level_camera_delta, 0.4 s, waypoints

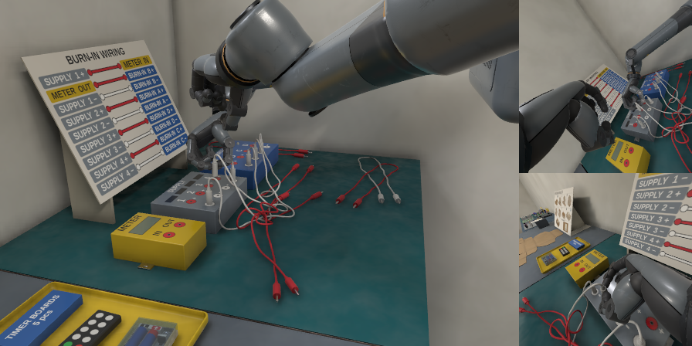R -93 320 877, 27 71 -65, -96 13 -26, 0, tips 16 35 108, 25 57 109, 6 45 64, -14 43 56. L -60 164 687, -20 90 40, 42 45 -79, 7, tips 17 -30 108, 25 -63 109, 6 -44 75, -13 -40 66. Base. Camera 424, 0 35 94, 100 0 0

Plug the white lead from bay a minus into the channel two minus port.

R500505500500500500501t503511495i499489494m500500500r500500500 L500500500500500500501t500500500i500500500m500500500r500500500 B500500500
